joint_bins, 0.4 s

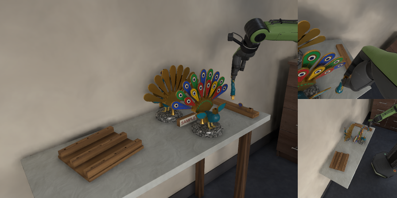R joints -22 37 124 -97 111, 321 -385 1014, 20 8 -98, -2 -100 -8, 0, tips 15 39 124, 16 57 125, 7 45 64, -10 42 56. Torso joints 927. Base. Camera 482 633 1317, 19 -91 -37, -98 -18 -6

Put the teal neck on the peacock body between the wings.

135 115 141 163 49 1 128 128 128 128 128 128 128 128 128 128 128 128 128 128 128 128
